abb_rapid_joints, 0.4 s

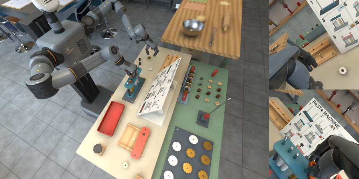R joints 98 57 -89 123 63 -66 82, 545 8 215, 0 -1 -100, 97 25 0, 12, tips 17 31 124, 25 59 125, 6 61 125, -14 43 56. L joints 59 98 -74 124 55 -48 67, 565 341 133, 0 0 -100, -99 -13 0, 37, tips 17 -20 124, 26 -74 124, 6 -74 124, -13 -41 67. Torso joints 609. Base. Camera 816 -445 857, -27 46 -85, 90 43 -5
T_ROB_R: MoveAbsJ [98.1,57.2,-88.6,123.0,63.0,-65.7,81.7], vmax, fine, tool0;
T_ROB_R: g_MoveTo 12.2;
T_ROB_R: Set_thumb [17.0,31.3,124.0];
T_ROB_R: Set_index [24.6,59.1,124.5];
T_ROB_R: Set_middle [5.6,60.9,125.3];
T_ROB_R: Set_ring [-13.6,42.9,56.4];
T_ROB_L: MoveAbsJ [58.9,98.1,-73.8,124.4,54.8,-48.5,67.2], vmax, fine, tool0;
T_ROB_L: g_MoveTo 37.5;
T_ROB_L: Set_thumb [17.0,-20.1,123.9];
T_ROB_L: Set_index [26.0,-74.3,124.5];
T_ROB_L: Set_middle [5.6,-73.8,124.3];
T_ROB_L: Set_ring [-13.1,-40.7,67.0];
Set_torso [609.1];
Set_base [0.0,0.0,0.0];

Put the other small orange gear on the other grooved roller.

T_ROB_R: MoveAbsJ [97.2,57.1,-89.1,123.2,61.3,-65.1,82.7], vmax, fine, tool0;
T_ROB_R: g_MoveTo 0.0;
T_ROB_R: Set_thumb [18.0,42.5,121.1];
T_ROB_R: Set_index [24.6,54.1,123.0];
T_ROB_R: Set_middle [5.6,54.8,123.1];
T_ROB_R: Set_ring [-13.4,43.0,56.4];
T_ROB_L: MoveAbsJ [58.9,98.0,-73.8,124.3,54.9,-48.5,67.1], vmax, fine, tool0;
T_ROB_L: g_MoveTo 37.8;
T_ROB_L: Set_thumb [17.0,-19.8,123.9];
T_ROB_L: Set_index [25.9,-74.3,124.2];
T_ROB_L: Set_middle [5.6,-73.5,124.4];
T_ROB_L: Set_ring [-13.2,-40.7,67.1];
Set_base [-0.1,0.0,0.0];
